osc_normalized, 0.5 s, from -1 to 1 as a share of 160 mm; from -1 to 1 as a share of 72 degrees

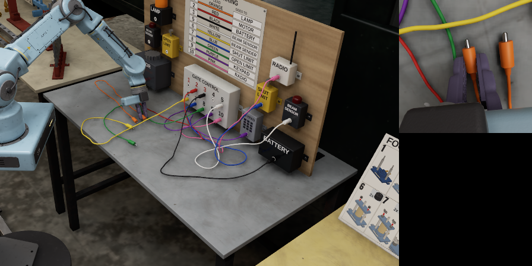R 511 305 15, 22 -38 -90, -85 -52 1, 12. Base. Camera 623 -1336 1004, 6 84 -55, 100 -4 5

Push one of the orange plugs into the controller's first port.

[0.061, 0.055, 0.422, 0.001, 0.000, 0.248, 1.00, 0.000, 0.000, 0.000]
